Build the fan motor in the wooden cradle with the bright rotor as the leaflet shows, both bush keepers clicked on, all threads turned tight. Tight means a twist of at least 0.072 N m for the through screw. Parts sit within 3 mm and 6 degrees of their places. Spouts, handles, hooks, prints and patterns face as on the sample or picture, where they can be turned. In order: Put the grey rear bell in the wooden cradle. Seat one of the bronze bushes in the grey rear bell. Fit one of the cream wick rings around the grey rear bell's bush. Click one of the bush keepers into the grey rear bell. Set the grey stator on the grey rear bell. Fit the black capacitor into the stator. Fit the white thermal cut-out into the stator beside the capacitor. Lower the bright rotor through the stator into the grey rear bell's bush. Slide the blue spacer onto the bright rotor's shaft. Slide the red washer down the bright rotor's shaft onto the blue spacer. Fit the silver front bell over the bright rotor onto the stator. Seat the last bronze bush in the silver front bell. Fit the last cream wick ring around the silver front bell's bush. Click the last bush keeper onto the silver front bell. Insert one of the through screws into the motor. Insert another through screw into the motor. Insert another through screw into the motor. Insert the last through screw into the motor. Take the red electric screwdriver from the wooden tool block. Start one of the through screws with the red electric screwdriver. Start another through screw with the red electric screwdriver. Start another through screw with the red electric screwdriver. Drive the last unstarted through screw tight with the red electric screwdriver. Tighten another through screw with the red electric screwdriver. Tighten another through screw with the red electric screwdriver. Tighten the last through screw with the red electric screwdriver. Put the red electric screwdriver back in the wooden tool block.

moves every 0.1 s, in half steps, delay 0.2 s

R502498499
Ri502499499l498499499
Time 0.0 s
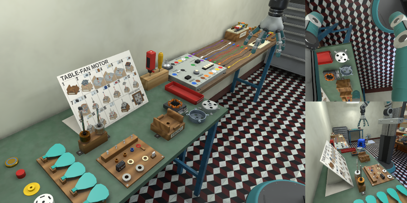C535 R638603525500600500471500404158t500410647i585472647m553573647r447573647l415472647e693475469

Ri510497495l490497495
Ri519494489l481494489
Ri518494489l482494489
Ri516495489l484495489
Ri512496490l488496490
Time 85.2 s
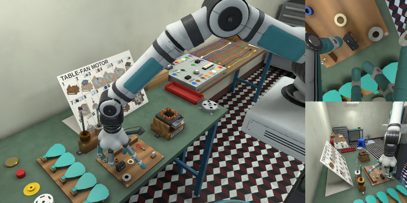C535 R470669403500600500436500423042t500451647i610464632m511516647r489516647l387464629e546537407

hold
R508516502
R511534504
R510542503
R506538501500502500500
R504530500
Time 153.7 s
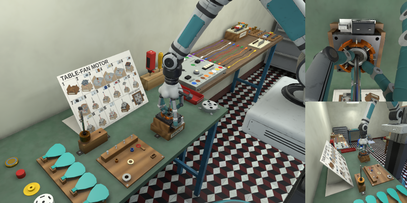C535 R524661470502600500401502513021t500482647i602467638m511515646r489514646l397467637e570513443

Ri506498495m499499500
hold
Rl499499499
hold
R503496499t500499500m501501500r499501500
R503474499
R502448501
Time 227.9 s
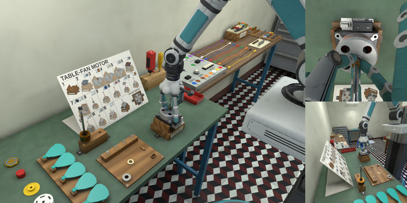C535 R524657470500600500401500512009t500488646i600467640m508510646r492510646l407470644e574509442

Rt500499500m500501500r499500500
Rt500499500m501501500r499501500
Rt500498499m502502499r499502499
hold
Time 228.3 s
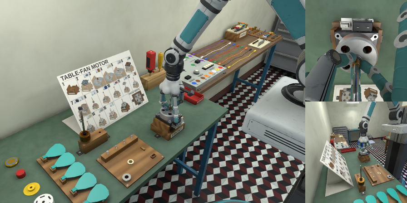C535 R524657470500600500401500512012t500487647i600467640m508511647r491511647l407470644e574509442

Rt500498500i502499499m501501500r500501500l497499499
Ri507498495l489497493
Rt500498501i506498495r500501501
Rl486495489
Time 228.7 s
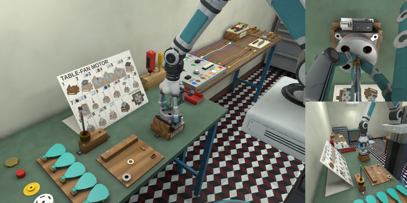C535 R524657470500600500401500512016t500485646i601467639m510513646r490513646l405469643e574509442

Ri509497492m500501500l489496491
Ri509497493
Ri509497492l495498495
Rt500502500m499499500r501498500
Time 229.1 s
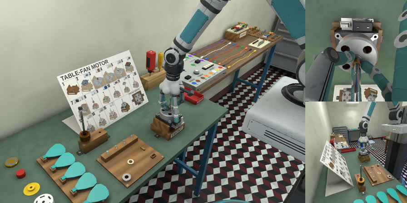C535 R524657470500600500401500512018t500483647i605466636m510513646r490514647l391464633e574509442

Rt500505500i503499497m498497500r503496500
Rt500505500
Rt500505500m497496500r503496500
Rt500501500m497496500r501499500
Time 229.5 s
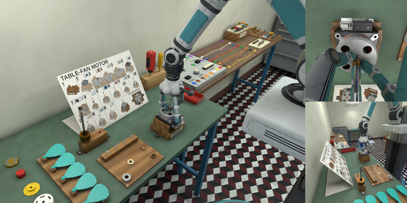C535 R524657470500600500401500512013t500486647i612463630m509513646r491512647l388463629e574509442

Rt500502499m500499500r501498499
Rt500506496i499501501m498497497r503495496l501501502
Rt500510494i494502505m496495495r506493495l504502504
Rt500509495m496495496r505494496l506502505
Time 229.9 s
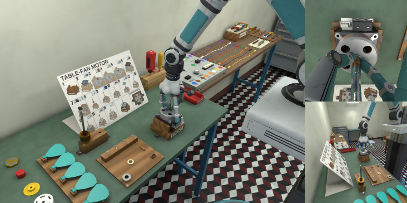C535 R524656470500600500401500512011t500487647i613463629m508511647r492511647l388463629e574509442

Ri494502505l506502505
Rt500507496i494502505l506502505
Ri494502505l506502505
Ri494502504l506502504
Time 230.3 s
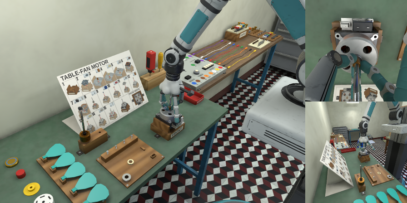C535 R524657470500600500401500512009t500489646i607465634m508511646r493510647l393465634e574509442

Ri494502504l506502504
Ri494502504l506502504
R501496498i493502504l507502504
Ri493502504l507502504
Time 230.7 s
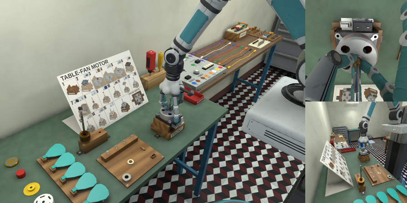C535 R524657470500600500401500512009t500488646i600468639m508511646r493510647l400468639e574509442

R505498499
R506498501i495502503m495495497l505502503
hold
R503498502
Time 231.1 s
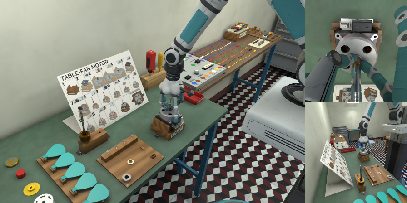C535 R525656470500600500401500512009t500489646i593470643m508511646r493510647l407470643e574509441

R502498504
hold
R500498500
hold
